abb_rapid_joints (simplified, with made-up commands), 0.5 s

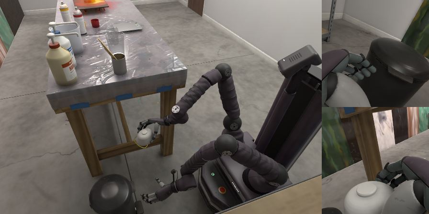R joints 23 5 28 120 62 -32 -16, 628 -263 591, 71 30 -64, 51 -84 17, 85, tips 15 -10 140, 20 88 141, 4 92 141, -12 91 136, -27 89 121. L joints -36 59 -14 111 22 -47 54, 665 -61 355, 49 -69 -53, -82 -57 -3, 114, tips 15 24 137, 21 -109 141, 4 -109 140, -13 -110 136, -28 -111 118. Torso joints 11. Camera 804 543 1550, -24 -71 -66, -95 32 0
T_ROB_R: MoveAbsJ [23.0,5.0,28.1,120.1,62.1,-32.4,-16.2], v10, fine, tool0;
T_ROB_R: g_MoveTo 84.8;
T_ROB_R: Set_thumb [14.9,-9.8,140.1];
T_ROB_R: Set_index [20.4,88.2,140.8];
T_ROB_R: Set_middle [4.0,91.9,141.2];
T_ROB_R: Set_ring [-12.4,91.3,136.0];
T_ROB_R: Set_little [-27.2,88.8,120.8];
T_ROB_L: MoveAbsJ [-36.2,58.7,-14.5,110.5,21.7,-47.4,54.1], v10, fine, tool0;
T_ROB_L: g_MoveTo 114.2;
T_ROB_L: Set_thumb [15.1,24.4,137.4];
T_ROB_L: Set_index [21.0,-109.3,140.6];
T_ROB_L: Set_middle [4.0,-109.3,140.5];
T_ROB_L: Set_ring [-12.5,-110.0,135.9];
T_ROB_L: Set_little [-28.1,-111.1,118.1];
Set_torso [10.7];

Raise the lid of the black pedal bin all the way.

T_ROB_R: MoveAbsJ [23.0,4.9,28.1,120.1,62.0,-32.4,-16.2], v10, fine, tool0;
T_ROB_R: g_MoveTo 70.1;
T_ROB_R: Set_thumb [15.1,-5.8,140.7];
T_ROB_R: Set_index [20.3,85.0,140.7];
T_ROB_R: Set_middle [4.0,91.6,141.0];
T_ROB_R: Set_ring [-12.4,91.6,135.9];
T_ROB_R: Set_little [-27.3,89.4,120.9];
T_ROB_L: MoveAbsJ [-37.3,65.6,-14.0,100.0,27.7,-44.3,51.0], v100, fine, tool0;
